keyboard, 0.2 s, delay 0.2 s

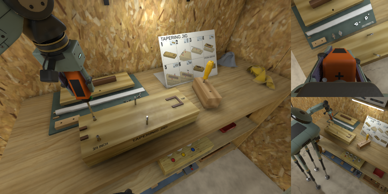R -203 240 325, -2 96 26, 100 1 4, 42. Base. Camera 476, 0 66 75, 100 0 0

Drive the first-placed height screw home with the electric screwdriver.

> r3 q1 x10
